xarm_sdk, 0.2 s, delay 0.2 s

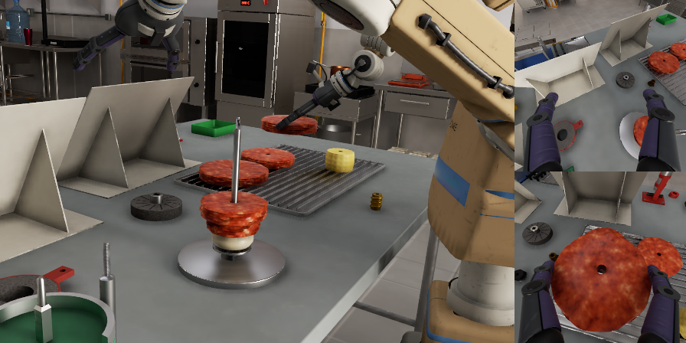R 475 -327 1036, 76 -2 -64, -2 -100 1, 126, tips 0 -76 145, 0 79 143. L 600 227 1198, 62 -49 -61, -62 -78 0, 126, tips 0 75 146, 0 -74 147. Base. Camera 159 936 1267, 29 -92 -27, -95 -31 6
right.set_servo_cartesian([475.2, -327.2, 1036.5, 179.5, -49.9, -0.8])
right.set_gripper_position(850)
right.move_thumb(0.0, -76.1, 144.6)
right.move_index(0.0, 78.7, 143.3)
left.set_servo_cartesian([600.3, 226.7, 1197.8, -179.6, -52.7, -38.9])
left.set_gripper_position(850)
left.move_thumb(0.0, 74.6, 146.0)
left.move_index(0.0, -74.0, 146.6)
base.move(0.0, 0.0, 0.0)

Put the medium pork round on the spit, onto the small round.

right.set_servo_cartesian([499.1, -244.1, 1092.0, 180.2, -50.1, 13.9])
right.set_gripper_position(829)
right.move_thumb(0.0, -44.8, 151.1)
right.move_index(0.0, 25.6, 150.3)
left.set_servo_cartesian([600.2, 226.7, 1197.8, -179.7, -52.7, -38.8])
base.move(0.2, -0.2, 0.0)
